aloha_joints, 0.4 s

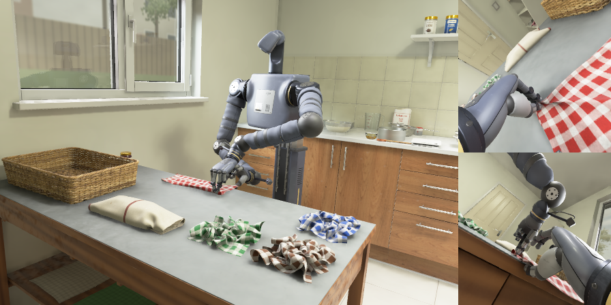R joints 18 8 -90 82 -94 -77 111, 410 110 26, 91 23 -35, 34 9 94, 46, tips 15 17 125, 24 77 126, 7 77 125, -10 40 66, -21 39 59. L joints 69 40 -105 112 15 -73 100, 524 144 23, 15 2 -99, -98 -11 -15, 0, tips 15 -38 125, 25 -49 125, 7 -52 127, -10 -43 56, -22 -42 51. Torso joints 710. Base. Camera 1388 1188 463, -65 -73 -21, -75 66 4
[1.203, 0.706, -1.828, 1.953, 0.266, -1.272, 1.745, 0.00, 0.015, -0.038, 0.125, 0.025, -0.049, 0.125, 0.007, -0.052, 0.127, -0.010, -0.043, 0.056, -0.022, -0.042, 0.051, 0.307, 0.141, -1.568, 1.431, -1.633, -1.335, 1.932, 0.47, 0.015, 0.017, 0.125, 0.024, 0.077, 0.126, 0.007, 0.077, 0.125, -0.010, 0.040, 0.066, -0.021, 0.039, 0.059, 0.710, 0.000, 0.000, 0.000]

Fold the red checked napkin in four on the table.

[1.203, 0.706, -1.828, 1.953, 0.266, -1.271, 1.745, 0.00, 0.021, -0.080, 0.102, 0.017, -0.030, 0.116, 0.004, -0.030, 0.113, -0.010, -0.043, 0.055, -0.022, -0.042, 0.051, 0.307, 0.143, -1.567, 1.437, -1.632, -1.334, 1.928, 0.36, 0.015, 0.023, 0.124, 0.024, 0.071, 0.126, 0.007, 0.072, 0.125, -0.010, 0.040, 0.066, -0.021, 0.040, 0.059, 0.710, 0.000, 0.000, 0.000]
